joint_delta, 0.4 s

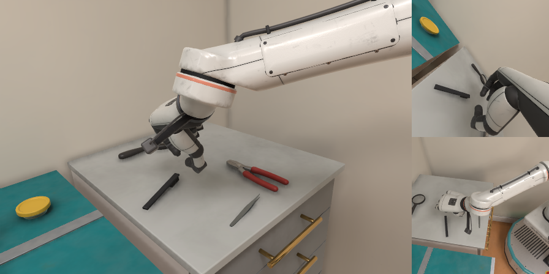R joints -77 25 80 -72 64 38, 378 643 73, 39 -15 -91, 73 65 20, 15, tips 24 40 155, 24 91 156, 9 61 105, -14 57 94, -30 56 85. Torso joints 229. Camera -219 565 364, 93 5 -37, 3 -100 -4

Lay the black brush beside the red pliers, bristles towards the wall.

R497564430566453290499t500501500i499501500m500501500r500500500l500500500
